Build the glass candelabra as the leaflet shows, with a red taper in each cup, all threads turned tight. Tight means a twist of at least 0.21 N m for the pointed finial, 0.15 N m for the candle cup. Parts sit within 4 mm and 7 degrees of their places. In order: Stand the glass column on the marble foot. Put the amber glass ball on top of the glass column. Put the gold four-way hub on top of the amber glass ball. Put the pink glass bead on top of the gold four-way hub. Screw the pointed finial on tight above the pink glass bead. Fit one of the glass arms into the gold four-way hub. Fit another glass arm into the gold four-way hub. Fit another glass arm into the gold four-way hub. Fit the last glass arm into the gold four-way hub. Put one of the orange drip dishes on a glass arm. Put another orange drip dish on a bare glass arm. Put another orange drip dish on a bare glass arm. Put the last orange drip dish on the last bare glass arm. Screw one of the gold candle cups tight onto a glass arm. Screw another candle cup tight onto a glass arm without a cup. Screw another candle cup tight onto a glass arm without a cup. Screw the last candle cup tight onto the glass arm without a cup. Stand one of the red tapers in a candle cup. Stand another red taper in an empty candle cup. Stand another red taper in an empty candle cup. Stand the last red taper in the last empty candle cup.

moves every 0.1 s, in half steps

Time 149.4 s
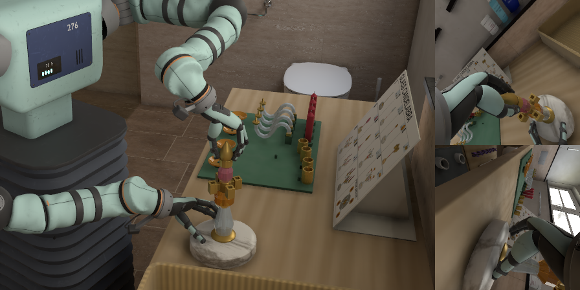C529 R499695509574558467545492589079t503494603i513587604m503585605e398651464 L507643504500600500400500491022t513479605i521445606m505443606e507589572

L501498502500520500500
L501498502500536500500t500488497i499508498m500509497
L498498501500556500500
L498496501498572501500
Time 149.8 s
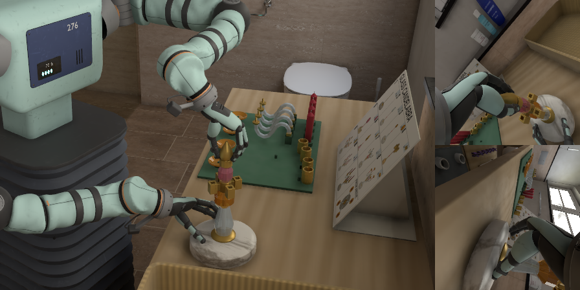C529 R499695509574558467545493589079t503494603i513587604m503585605e398651464 L507644504500600501402499518020t514477605i520445606m505445606e510595578

L499496503498578501500t500486496i499508498m500509497
L499496503500578500500t500484495i498509497m500510496
L498498501500578500500t500483494
L498496501498578501500
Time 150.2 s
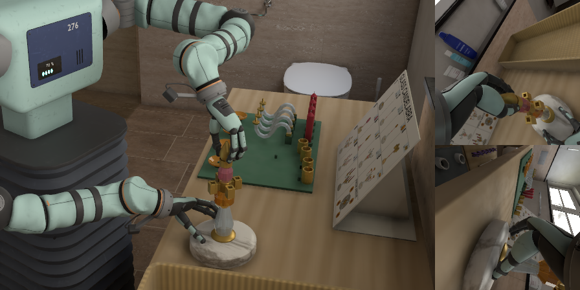C529 R499695509574558468545492589079t503494603i513587604m503585605e398651464 L507644504500600501429499570019t514477604i520446605m505445606e513603592

L499496503498578501500
L501496502499578503500
L501496502499578503500
L501496502499578503500e497522513
